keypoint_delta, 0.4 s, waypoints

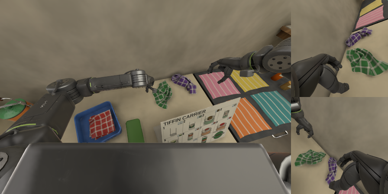R 315 335 301, 0 100 0, -34 0 94, 50, tips 13 8 105, 20 71 105, 5 71 105, -8 34 55, -18 33 50. L 24 501 356, 0 100 0, -44 0 -90, 43, tips 12 -11 105, 20 -67 105, 6 -67 105, -8 -34 56, -17 -33 50. Base. Head 0 60. Camera 1477, 0 87 50, 100 0 0

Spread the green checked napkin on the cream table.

R500500500498500504501500496t500500500i500500500m500500500r500500499l500500500 L546550478512500491490500509t500501500i500500500m500500500r500500500l500499499 B500500500 E501500
